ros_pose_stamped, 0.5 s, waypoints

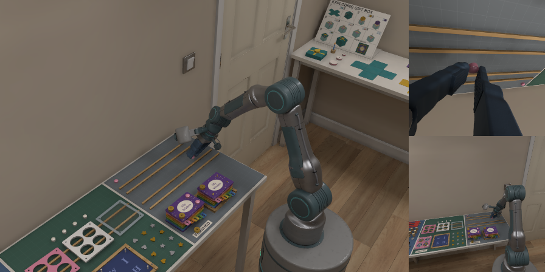R 565 -202 886, 47 10 -88, 42 85 32, 15. Base. Camera 90 1227 2148, 22 -76 -61, -95 -31 4
pose: {position: {x: 0.5652, y: -0.2016, z: 0.8863}, orientation: {x: 0.248, y: 0.937, z: 0.111, w: 0.221}}
gripper: {position: 0.0150}
base: {forward: 0.0000, left: 0.0000, turn_left: 0.000}

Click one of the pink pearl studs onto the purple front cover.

pose: {position: {x: 0.4573, y: -0.1436, z: 0.8958}, orientation: {x: 0.264, y: 0.934, z: 0.106, w: 0.218}}
gripper: {position: 0.0139}
base: {forward: 0.0000, left: -0.0002, turn_left: 0.000}
